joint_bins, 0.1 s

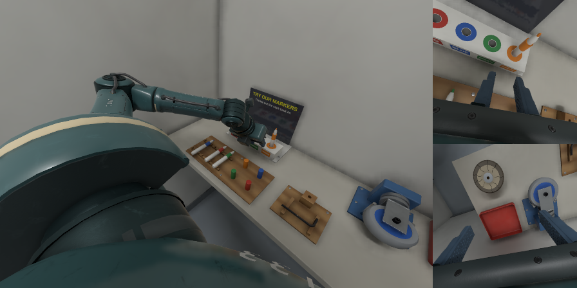R joints 115 37 -100 83 -71 98 -135, 508 -204 266, 0 0 -100, 0 100 0, 110. L joints 75 78 -87 123 52 -55 -109, 481 323 90, 61 -5 -79, 19 -96 20, 32. Torso joints 349. Base. Head 51 41. Camera 82 66 478, 47 59 -66, 78 -62 0

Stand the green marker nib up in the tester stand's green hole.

128 128 128 128 128 128 128 255 131 131 130 122 155 122 107 73 128 128 128 128 128 128
